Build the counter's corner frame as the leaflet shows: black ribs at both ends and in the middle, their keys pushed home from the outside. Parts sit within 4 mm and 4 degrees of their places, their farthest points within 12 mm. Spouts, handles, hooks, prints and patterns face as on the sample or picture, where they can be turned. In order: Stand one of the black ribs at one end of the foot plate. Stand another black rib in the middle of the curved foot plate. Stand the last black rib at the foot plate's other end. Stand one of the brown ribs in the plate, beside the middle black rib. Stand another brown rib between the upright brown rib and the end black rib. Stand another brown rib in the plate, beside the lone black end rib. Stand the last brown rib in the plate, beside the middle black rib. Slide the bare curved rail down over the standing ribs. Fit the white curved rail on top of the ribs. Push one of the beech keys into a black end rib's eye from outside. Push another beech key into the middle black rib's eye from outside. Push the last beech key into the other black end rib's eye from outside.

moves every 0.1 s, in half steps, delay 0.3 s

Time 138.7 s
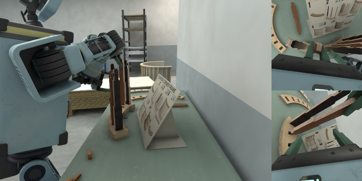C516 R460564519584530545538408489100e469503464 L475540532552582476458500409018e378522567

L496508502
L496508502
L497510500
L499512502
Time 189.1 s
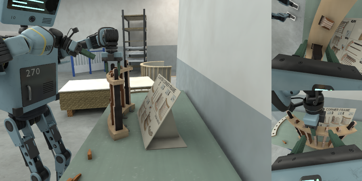C516 R438523494583550523537480410058e365508408 L463547501500600499600500493056e429500569

R460528500489458492500
R466524495504472495500
R474516491521486498500
R484512485538500503500
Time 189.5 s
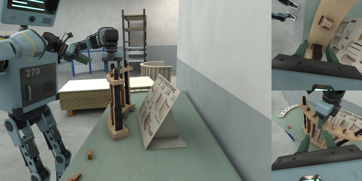C516 R429530494573552544565465433046e355511399 L463547501500600499600500493056e429500569

R490510480548510509500
R492508477554512511500
R491506478556512512500
R491506478555510514500e451554488
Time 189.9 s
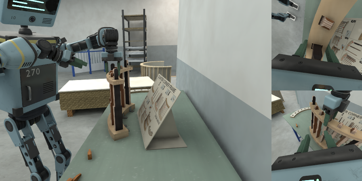C516 R424533492570541559570479432046e345522393 L463547501500600499600500493056e429500570

R491506478555508514500e452550491
R492506477556504515500
R491508476556502515500
R492506477555500516500
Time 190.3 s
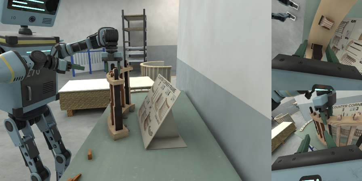C516 R422534487572522566564517425046e334534390 L463547501500600499600500493056e429500570

R496508479554498518500
R510510487552502521500
R528514496548506526500
R550518510543512530500e526606559
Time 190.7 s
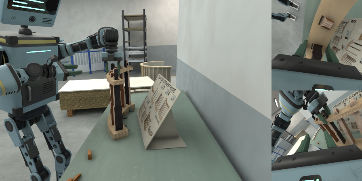C516 R420536482571502571558555440046e325544390 L463547500500600499600500493056e429500570

R568520516540518533500e541622586
R577522518541522536500
R580524520540522537500
R579524522539522534500
